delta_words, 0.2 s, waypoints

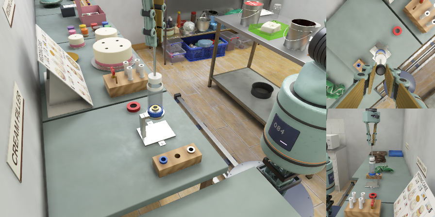R -25 254 649, 0 100 0, 46 0 89, 24. Camera 652, 0 63 78, 100 -1 0

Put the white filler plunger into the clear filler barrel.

R left 2 down 20 cw 1 close 10
